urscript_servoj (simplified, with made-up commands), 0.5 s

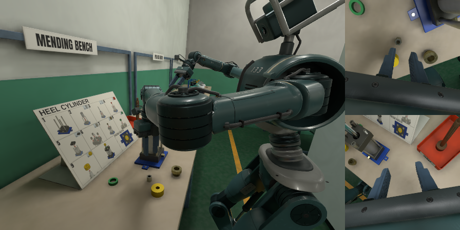R joints 105 74 -88 117 -78 63 -2, 468 -241 309, 45 45 -77, 71 -71 0, 49. L joints 82 42 -89 104 -97 87 23, 448 163 119, 0 0 -100, -64 -77 0, 27. Torso joints 400. Base. Camera 255 674 430, 22 -93 -30, -97 -24 5
right: servoj([1.8294, 1.2959, -1.5426, 2.0357, -1.3607, 1.0977, -0.0271])
right: rq_move(141)
left: servoj([1.4397, 0.7270, -1.5562, 1.8191, -1.6848, 1.5254, 0.3981])
left: rq_move(192)
set_torso([0.400])
set_base([0.000, 0.000, 0.0000])

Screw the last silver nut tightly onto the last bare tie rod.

left: servoj([1.3540, 0.7470, -1.5754, 1.8025, -1.7619, 1.4634, 0.7336])
